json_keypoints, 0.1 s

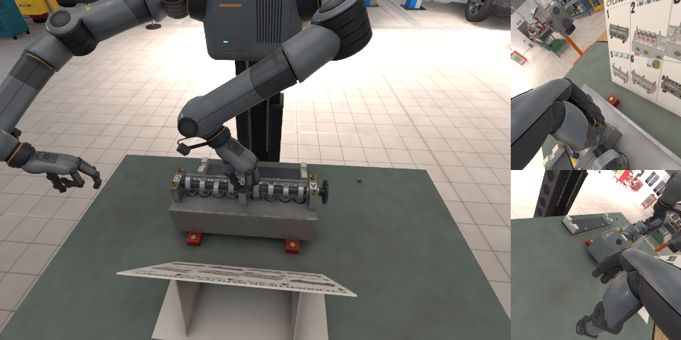R 474 -461 184, 1 1 -100, -34 94 0, 72, tips 17 2 124, 28 91 125, 6 91 125, -13 40 67. L 450 -3 193, 0 0 -100, -31 -95 0, 4, tips 16 -36 123, 24 -56 124, 6 -57 124, -14 -43 56. Base. Camera 912 87 704, -72 -8 -69, -9 100 -2
{"right": {"points": [472.7, -461.6, 304.5, 489.4, -504.4, 184.4, 458.2, -417.7, 184.5], "thumb": [16.6, 2.3, 123.8], "index": [27.6, 90.9, 124.7], "middle": [5.6, 91.0, 124.6], "ring": [-13.1, 40.1, 66.9]}, "left": {"points": [450.7, -3.5, 312.6, 446.7, -14.5, 192.5, 454.3, 8.6, 192.6], "thumb": [16.2, -35.8, 122.7], "index": [24.3, -55.7, 123.8], "middle": [5.6, -57.5, 124.2], "ring": [-13.6, -43.2, 56.1]}, "base": [0.0, 0.0, 0.000]}

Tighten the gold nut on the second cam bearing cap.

{"right": {"points": [473.1, -461.1, 304.6, 489.7, -503.8, 184.5, 458.7, -417.4, 184.6], "thumb": [16.7, 2.6, 123.7], "index": [28.0, 90.8, 124.6], "middle": [5.6, 90.7, 124.5], "ring": [-13.2, 40.0, 66.4]}, "left": {"points": [450.2, -3.0, 312.4, 444.0, -10.3, 192.4, 456.1, 5.6, 192.5], "thumb": [16.3, -44.4, 120.0], "index": [24.4, -52.1, 122.7], "middle": [5.6, -52.5, 121.8], "ring": [-13.5, -43.2, 56.0]}}
